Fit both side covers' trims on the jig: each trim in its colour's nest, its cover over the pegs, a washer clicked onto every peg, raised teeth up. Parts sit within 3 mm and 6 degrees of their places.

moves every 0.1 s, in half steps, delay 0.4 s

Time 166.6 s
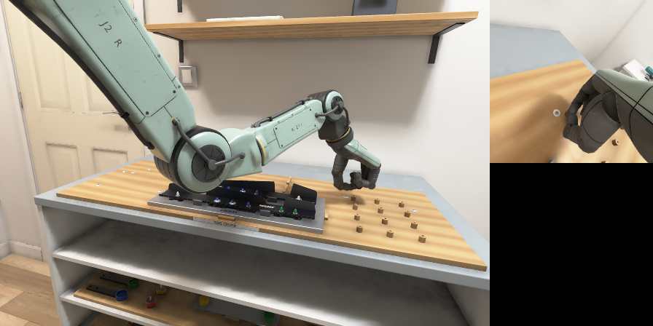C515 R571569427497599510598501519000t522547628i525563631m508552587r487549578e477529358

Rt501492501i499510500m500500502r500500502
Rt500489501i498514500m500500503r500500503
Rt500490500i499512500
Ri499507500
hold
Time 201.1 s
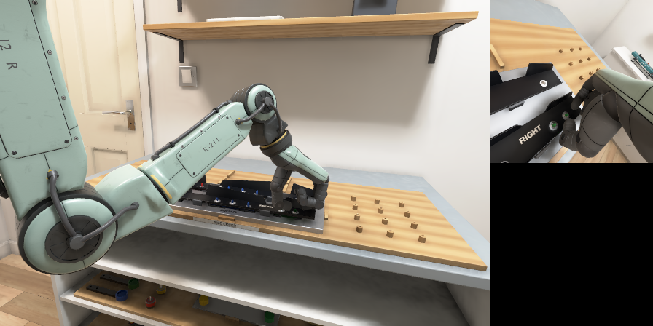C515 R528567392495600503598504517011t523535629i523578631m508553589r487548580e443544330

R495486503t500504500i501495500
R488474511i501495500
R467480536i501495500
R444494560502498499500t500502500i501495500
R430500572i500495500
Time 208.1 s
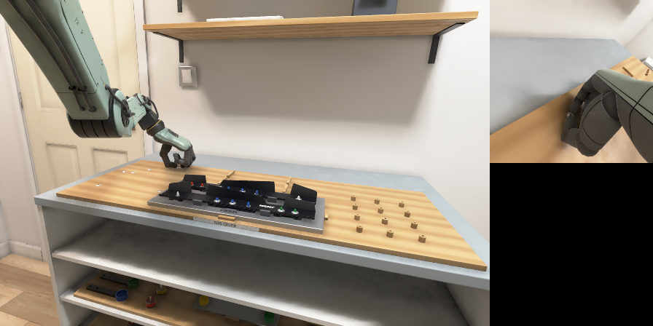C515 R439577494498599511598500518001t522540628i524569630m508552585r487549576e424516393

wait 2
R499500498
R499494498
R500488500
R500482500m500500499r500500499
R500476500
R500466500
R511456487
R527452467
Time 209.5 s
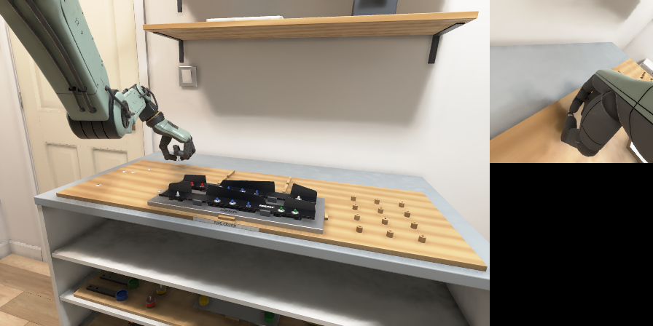C515 R440567492498599511598500518001t522540628i524569630m508552584r487549575e425519390

R570502419
R570502419497500499500
R570502419
R570502419
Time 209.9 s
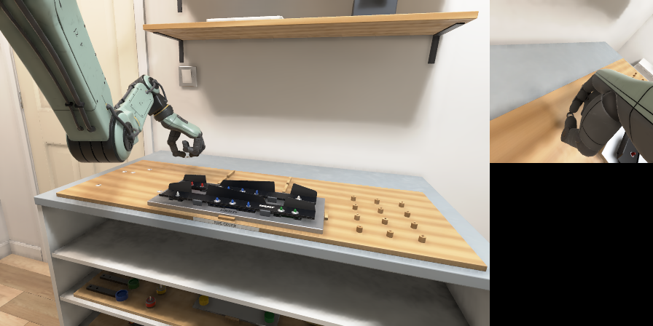C515 R456563475497599511598501518001t522540628i524569630m508552584r487549575e432530376

R570502419498502501500
R569500421
R569500421497500499500
R569500421497500499500
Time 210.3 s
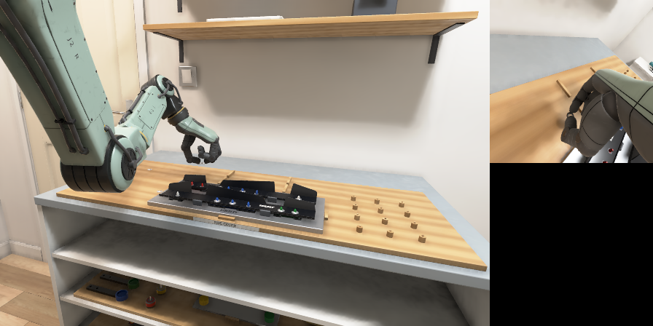C515 R469563459497599511598501518001t522540628i524569630m508552584r487549575e438538361

R571500420
R568500420
R565500423497500499500
R562500430
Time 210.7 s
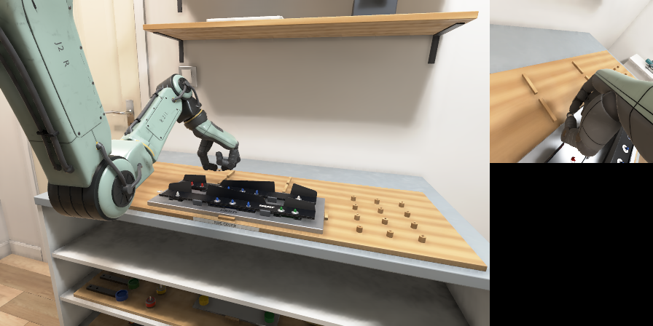C515 R486563439496599510598502518001t522540628i524569630m508552584r487549575e441542348

R552502440
R538502457
R521500475
R507500492
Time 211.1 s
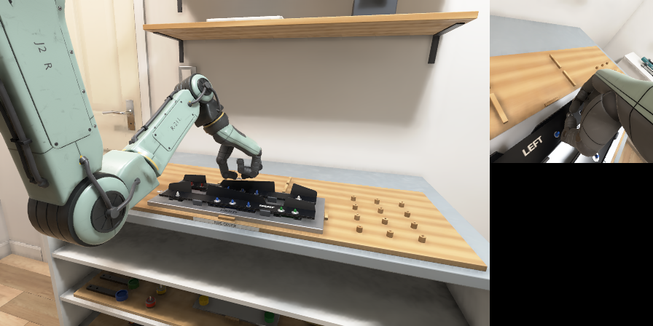C515 R499563424496600509598503518001t522540628i524569630m508552584r487549575e441544338

hold
R500500500
hold
R501504506
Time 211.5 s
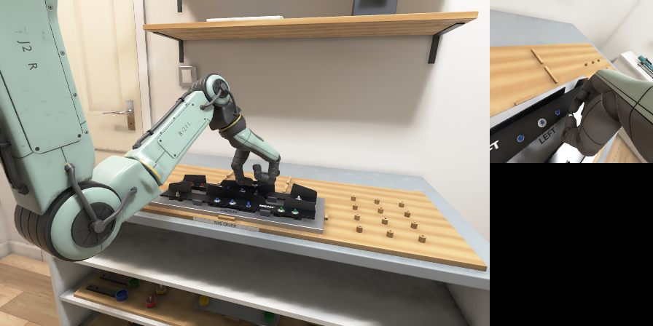C515 R506563416496600509598503518001t522540628i524569630m508552584r487549575e441544334

R504512516
R506518524
R508522527
R505520522
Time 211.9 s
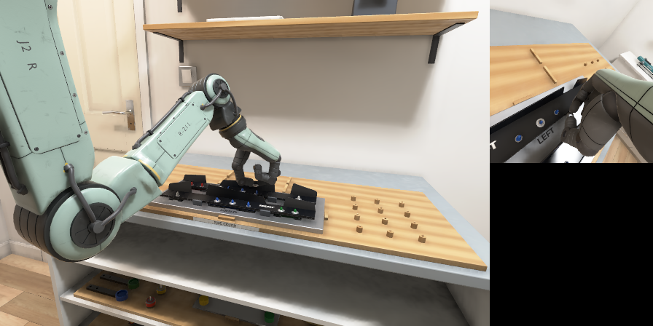C515 R506564416496600508598502518001t522540628i524569630m508552584r487549575e441544335

R501516511500500500500
R499514503
R500514500
R500510500
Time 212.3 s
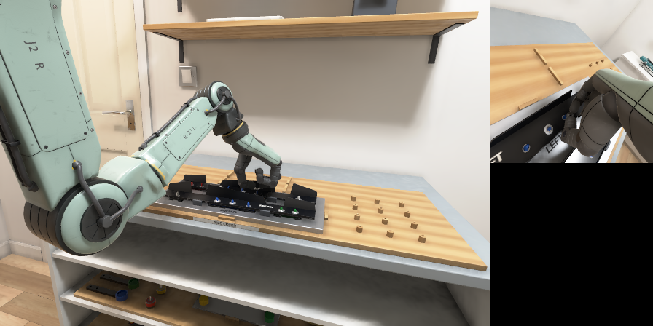C515 R508568421496600508598502518001t522540628i524569630m508552584r487549575e443544337

R500504500
hold
hold
Ri500499500
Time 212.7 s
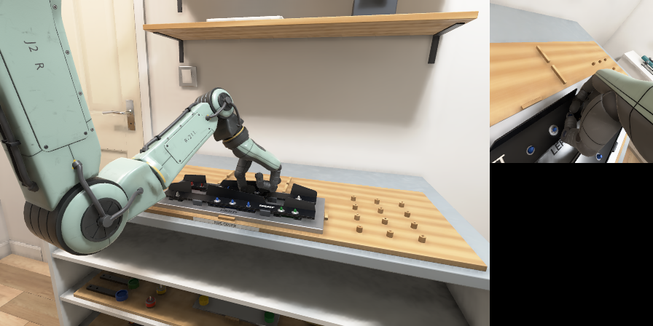C515 R508571422496600508598503518001t522540628i524569630m508552584r487549575e442544337

Rt499500500i500499500
Rt500499500i500501500
hold
Rt501498500i500502500
Rt500498500i500502500
Rt500495500i499504500
Rt500495500
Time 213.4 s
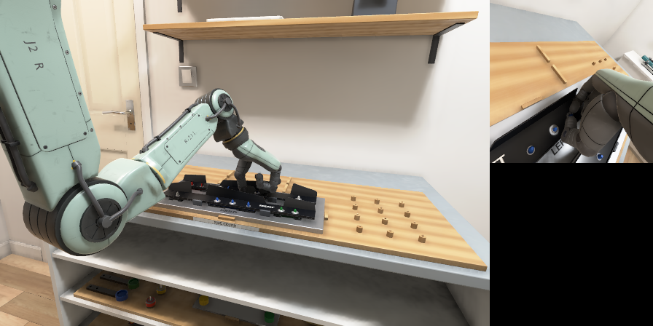C515 R508571422496600508598502518002t522540628i524569630m508552584r487549575e442544337

Rt500495500
hold
R502498499496500502500
R502492499490500503500
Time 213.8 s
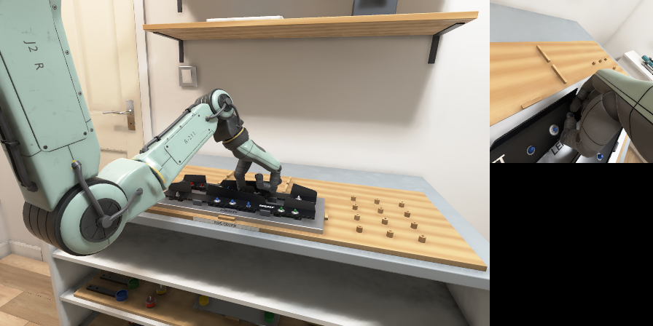C515 R508571422496600508598503518008t523536628i524574630m508552584r487549575e442544337

R502490499489500501500t499500501
Rt499501501i500501500m500500501r500500501
Rt500503500m500500503r500499503
Rt500503500i500501500m500500504r500499504
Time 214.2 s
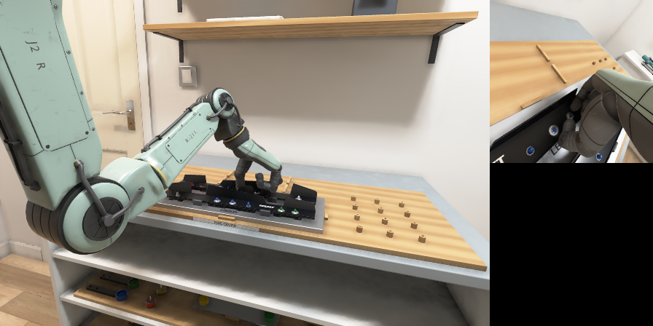C515 R508570422495600505598504518010t523534628i524574630m508552584r487549575e443543339

Ri500501500
R498500501t500502500i500497500m499500503r500500502
R496500500t500504500i501495500
Rt500504500r500500501
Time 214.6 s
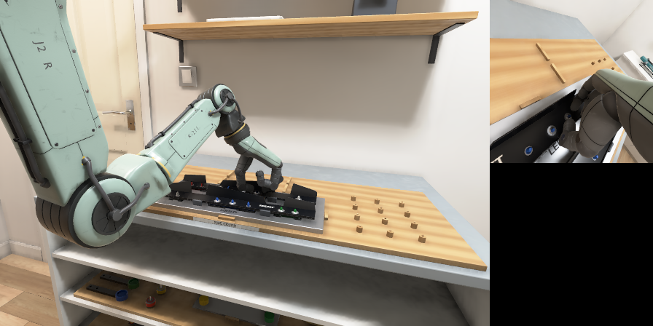C515 R508569421495600502598505518008t522536629i524575630m508552588r487548578e444543340

Ri501495500
Rt500502500i500497500
R500502500t500503500
R500506500t500503500
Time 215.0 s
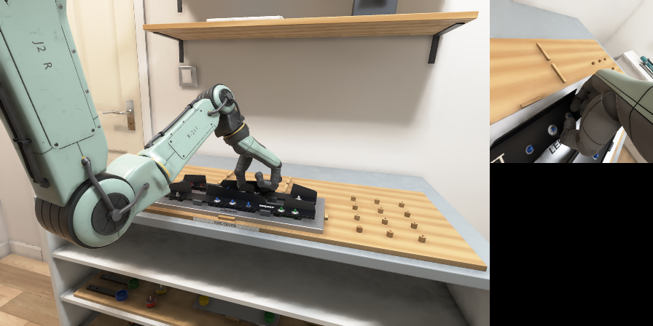C515 R507570421495600502598505518003t522539629i525571630m508552590r487548579e444543340

R500512500t500500499i500499499m500501500
R500516500t500502498i500496498m500501498r500500498
R499520498t500502500i500500501m500501500r499500500
R497526499t500503500i500499501m500500499
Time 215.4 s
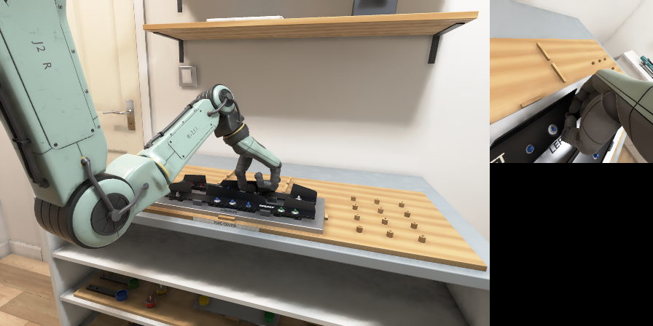C515 R507570421495600502598505518000t522542629i525569631m507552590r487548580e444543340

R497534499t501505499i501497500m500500497r500501497
R497536499t501507498i501494499r501500496
R497540499m500500496
R497540499m500500496r500500497
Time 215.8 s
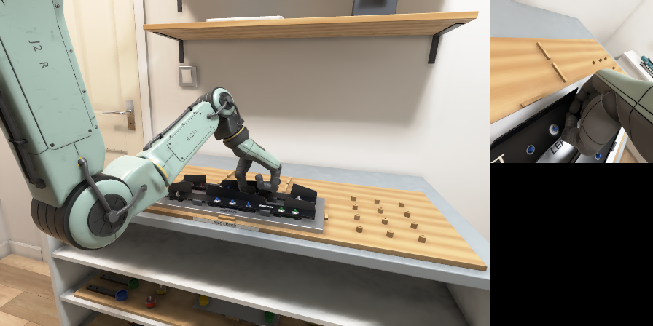C515 R508571422496600503598504518000t522542627i525568629m508553589r486548579e443543339

Ri500496500r500500497
Rm500500496r500500497
Rm500500496r500501497
Rr500501497
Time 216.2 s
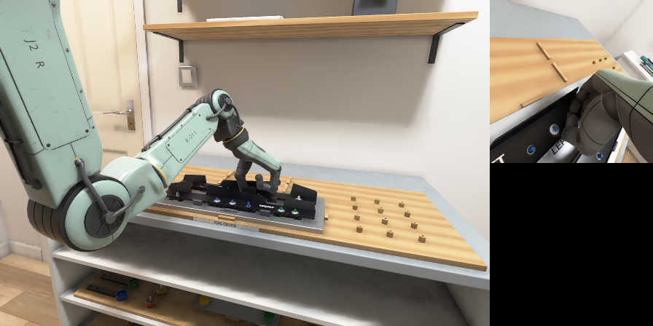C515 R508572422496600504598503518000t522544625i526566627m508553583r487549574e443543339

R497530499t501504502i500498502
R497518499t501500503i499503503m500500503r500499503
R497508499t500494504i498508504m500497506r500499507
R499500498t500492504i498510504m500500509r500498508
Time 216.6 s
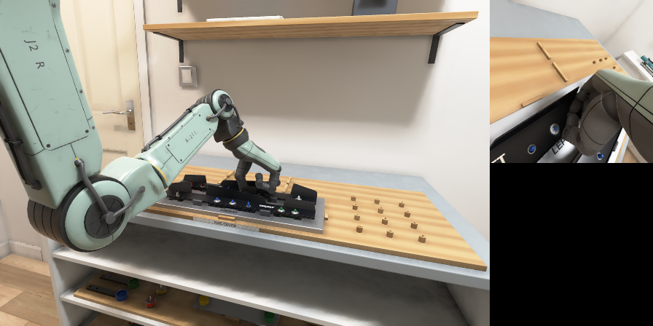C515 R508572422496600504598503518000t522544625i525566626m508553579r487549571e443543339

R500488496t500491504i498511504r500500506
R501478490t500493502i498509503m500502504
R503478489t500495501i500503501m500500502
R502488495t500499500i500499500
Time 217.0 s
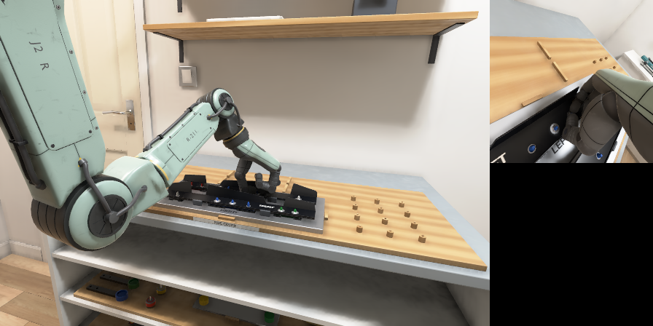C515 R507571422495600503598504518000t522541627i524571629m508551585r487548577e443543339

Rt500501499m500500501
Rt500502499
hold
R498492501t500503500i501496499
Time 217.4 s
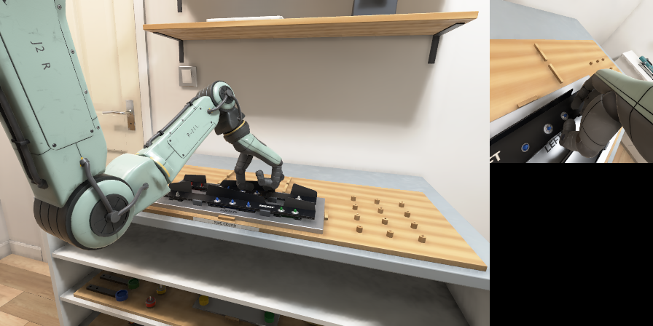C515 R508567420495600502598505518011t522535629i523577631m508552589r487548580e444543340

R495478503t500504500i501494499
R476476515
R449488532502500499500i500495500
R427496546t500501500i500496500
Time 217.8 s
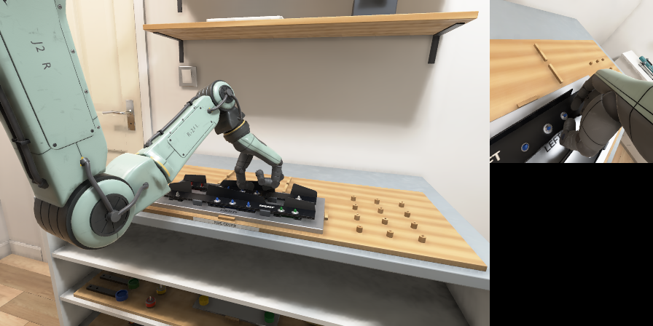C515 R508567420495600502598505518009t522536628i524576631m508552590r487548580e444543340

R417500552502500499500t500501500i501496500
R416500555503500501500t500503500i501495500
R415500553503500501500t500504500
R413502554t500505500i500495500
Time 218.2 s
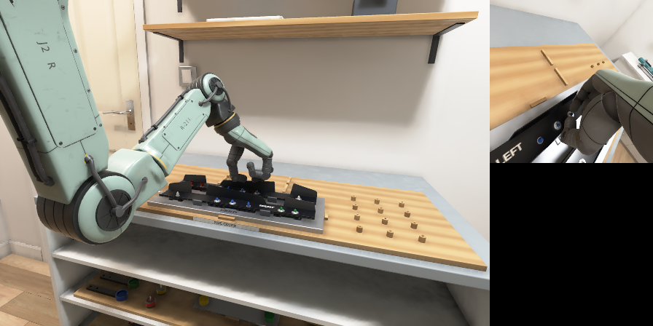C515 R498564426496600503598504518002t522540629i524569630m508552590r487548580e442543343

R413500554503500501500t500504500i500497500
R416500555t500504500
R416500555503498501500t500504500
R415500553503498501500t500505500
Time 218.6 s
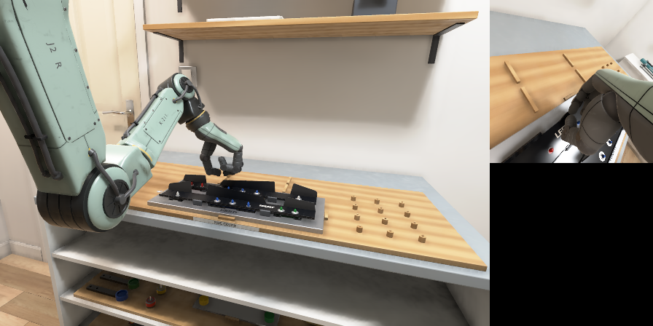C515 R479564438497600505598503517000t522544629i525564631m508552590r487548580e439542349

R413500554503500501500t500501499i500498499m500500499
R413500554503500501500m500500498r500500498
R415500553503500501500t500500499m500500497
R416500555r500500498
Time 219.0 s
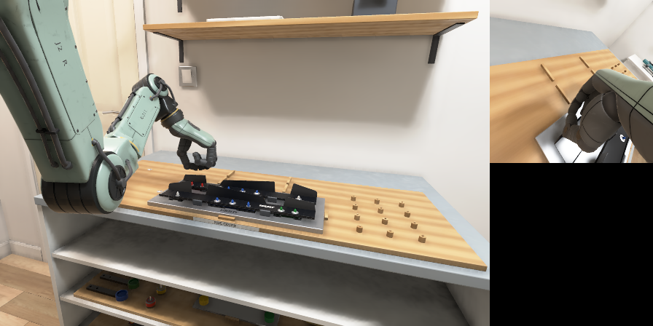C515 R457564452497600507598502518000t522548629i525564631m508552590r487548580e434539357

R416498555503498501500
R413498554m500500499r500500499
R415500553504500500500
R419504551
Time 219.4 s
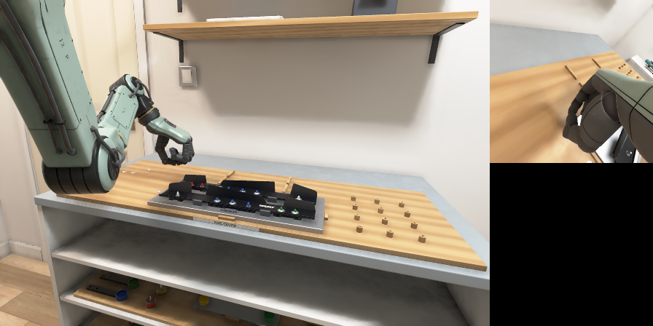C515 R438564464498600508598501518000t522547629i525563631m508553587r487548578e427534368

R427514546
R442520536503498501500
R462522523
R482518512
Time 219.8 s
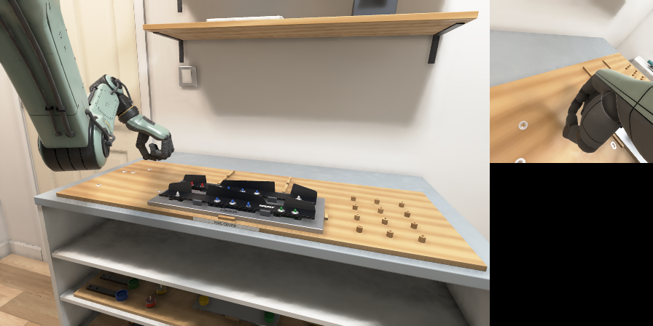C515 R420564476498599510598500518000t522547629i525563631m508553586r487548577e418527379

R495508503501500502500
R500502500
hold
hold
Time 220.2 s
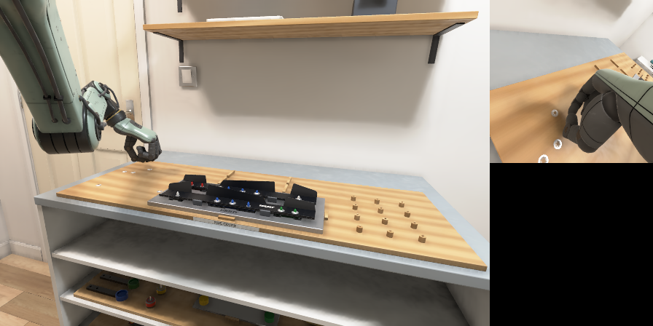C515 R413569480499599511598499518000t522547629i525563631m508553586r487548577e413522384

Rt500500499i500500499
Rt500495500i499506500m500500501r500500501
Rt500489502i498513500m500500502r500500503
Rt500489501i498514500m500500503
Rt500492500
hold
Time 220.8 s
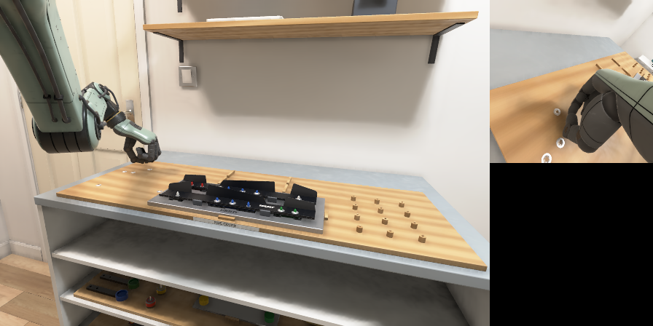C515 R413569481498599511598500518000t522546628i525564630m508553586r487548577e413522384

hold
hold
hold
hold
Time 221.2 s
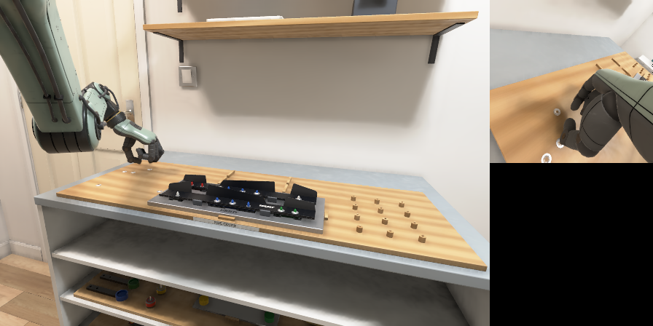C515 R413569481498599511598500518012t522535629i523578630m508553589r487548580e413522384

R501504506
R506514519
R508524527
R508530527
R506528519
R504524507
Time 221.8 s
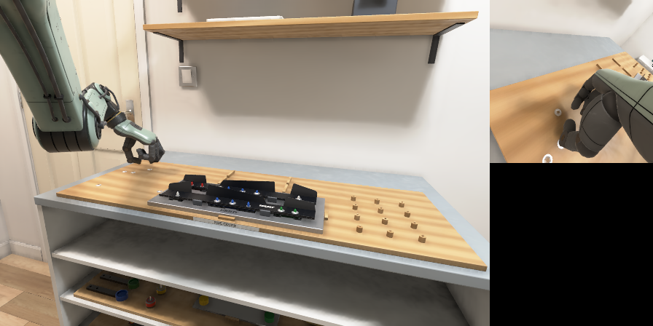C515 R413570482498599511598500518012t522534629i523578630m508553589r487548580e413521385

R501516502503500501500
hold
hold
Rt500501500i500499500
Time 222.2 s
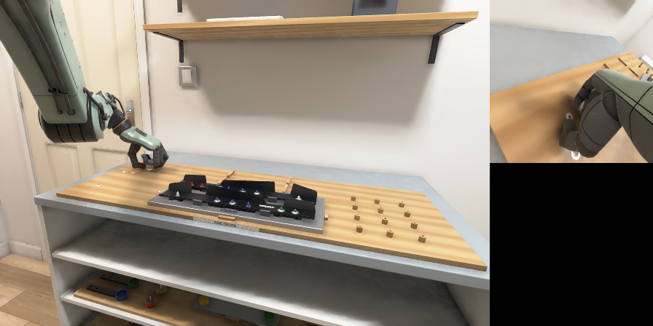C515 R414576487498599511598500518012t522534629i523578630m508553589r487548580e413518389

R500504500t500505500i500496500
hold
Ri500496500
Ri500496500
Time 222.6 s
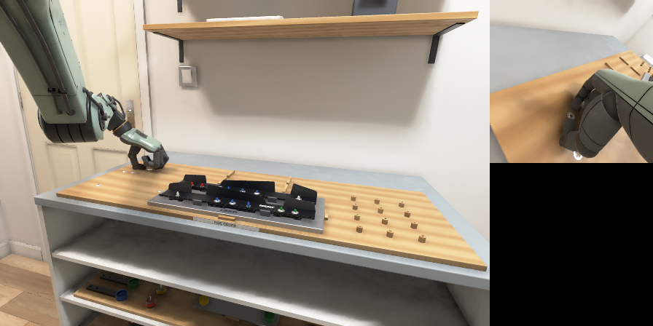C515 R414577487498599512598500518012t522535628i523578630m508553589r487548580e413518389

Ri500496500
Rt500501500i500496500
Rt500502500i500496500
Rt500503501i500496501
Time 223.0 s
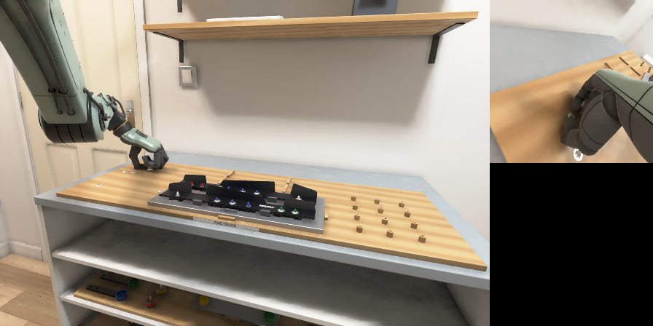C515 R415577487498599512598500518005t522539628i524574630m508553589r487548580e413518389

Ri500496501
R499504498t500504500i500495500
R499504498t500500499i500499499
R499500498i500498499m500500498r500500498
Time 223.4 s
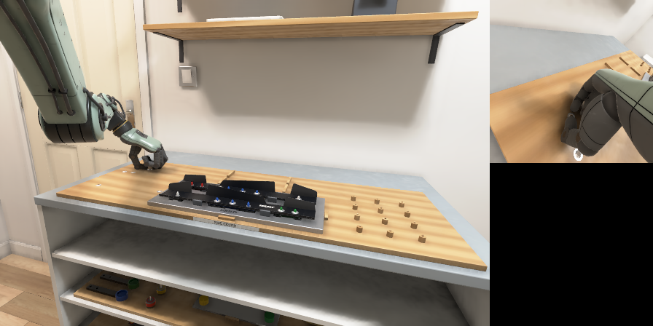C515 R415577487498599512598500518002t522541628i524571630m508553589r487548580e413518389

R499494498m500500497r500500497
R499486498t500502499m500500496r500500497
R500480500r500500497
R500470500
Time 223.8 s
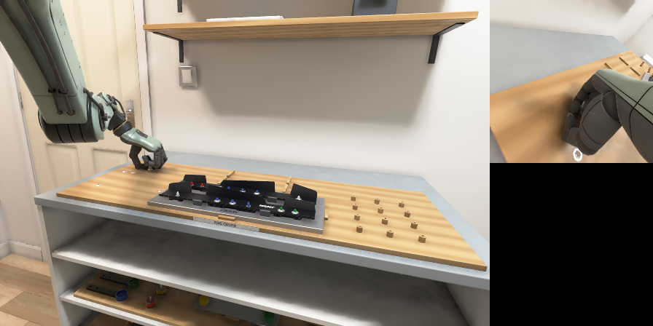C515 R415576487498599512598500518001t522541629i524570631m508553589r487548579e413518389

R504460498m500500499
R514446488
R529440473498500501500
R550460454
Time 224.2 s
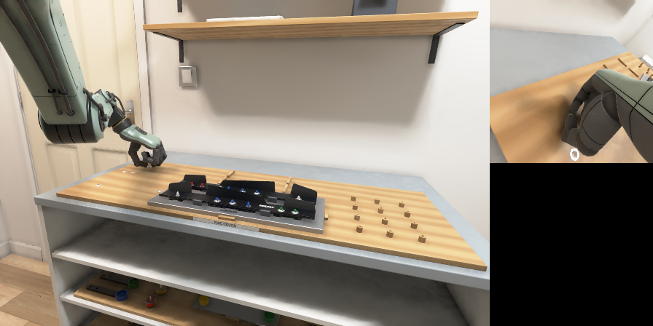C515 R414572487498599512598500518001t522541628i524570631m508553585r487549575e413518388

R569484439
R579500432
R578502430497500499500
R578502430
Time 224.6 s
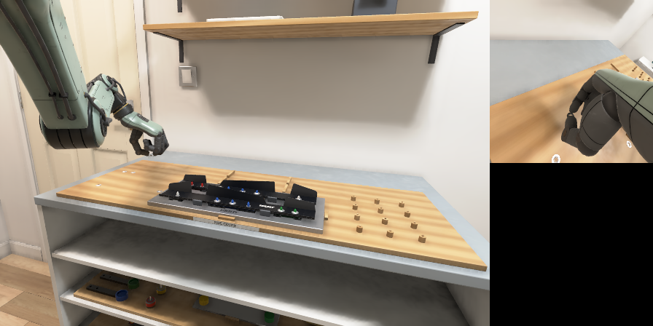C515 R423561479497599512598501518001t522541628i524570631m508553584r487549575e417523384

R578502430
R578502430498502501500
R579502432
R577502433497500499500
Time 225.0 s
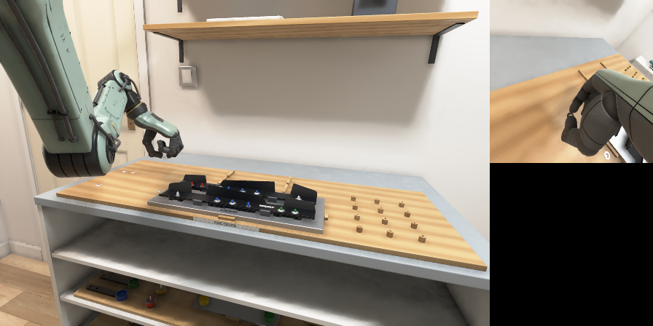C515 R440561464497599511598501519001t522541628i524570631m508553584r487549575e426533370

R577502433
R576502431
R576502431
R578500430497502499500
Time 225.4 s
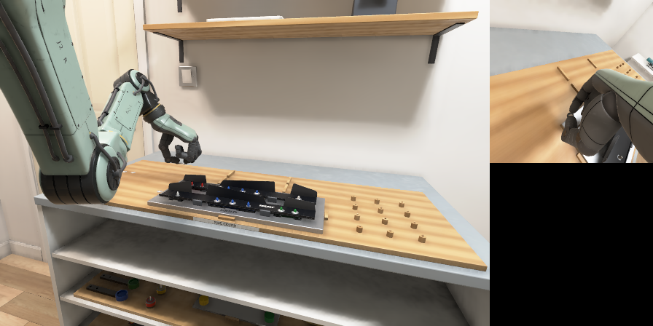C515 R455561451496599510598502518001t522541628i524570631m508553584r487549575e433539357

R575500434
R571504438
R562506443
R546510459
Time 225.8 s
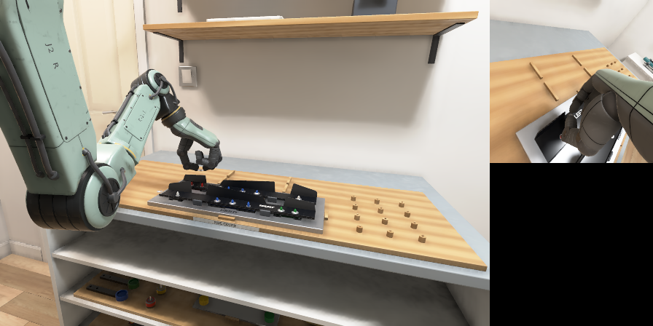C515 R474561433496599509598503518001t522541628i524570631m508553584r487549575e437543344

R530514475
R514510488497500499500
Rt501502500i501498498r500501500
R500500500500500500500
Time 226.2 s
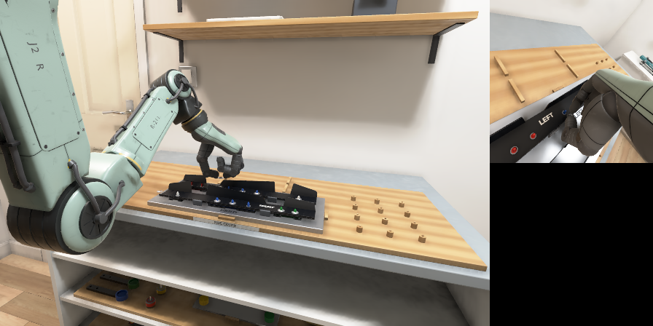C515 R485562423495599509598503518001t522541628i524570631m508553584r487549575e438544335

hold
hold
R504508511
R505516522
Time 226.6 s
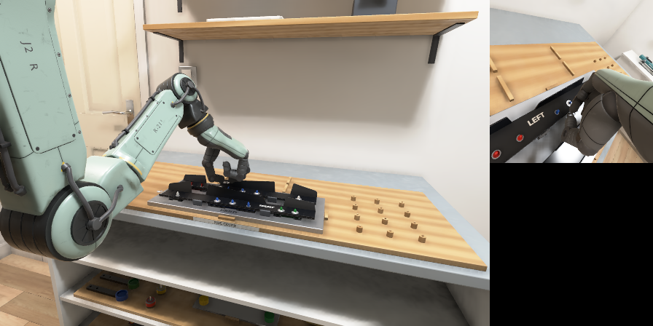C515 R487564422495600508598503518001t523541629i525569630m508553584r487549575e438544334

R506518528
R507520526
R504518516
R500514504
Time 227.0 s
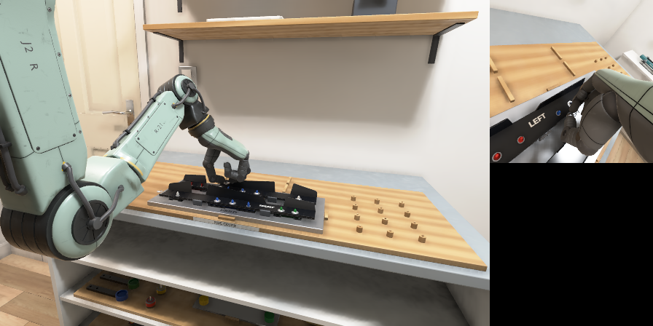C515 R488565424495600508598503518001t523541629i525569630m508553584r487549575e438544335

R500512500
R500512500
R500508500
hold
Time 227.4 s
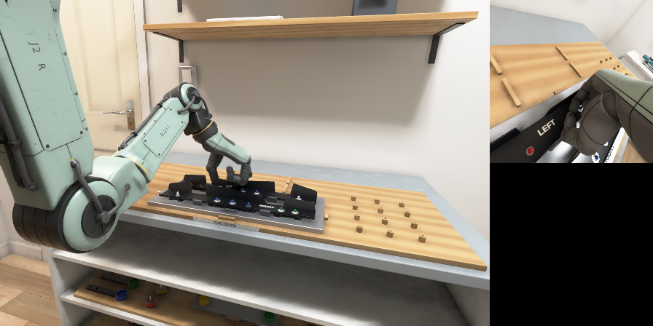C515 R489570428495600508598503518001t523541629i525569630m508553584r487549575e439544337

hold
Ri500499500
hold
Rt500501500
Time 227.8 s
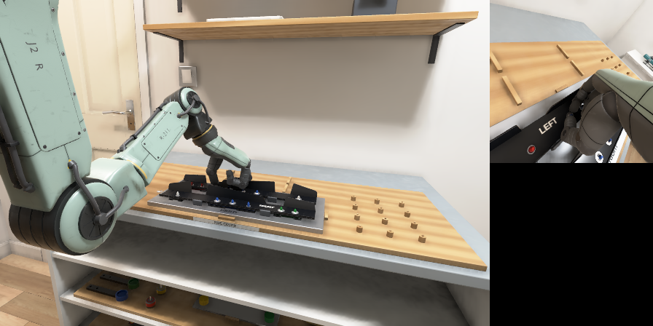C515 R489571428495600508598503518000t523542629i525569630m508553584r487549575e439544336

Rt500499500i500501500
hold
Rt500498500i500502500
Rt500498500
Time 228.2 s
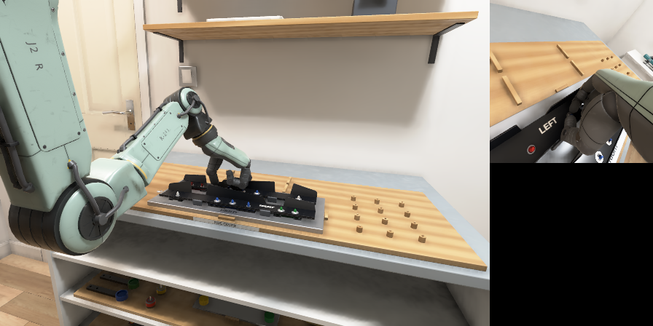C515 R489571428495600508598503518000t523542629i525569630m508553584r487549575e439544336

Rt500496500i500503500
Rt500495500i500503500
Rt500495500
Rt500496501
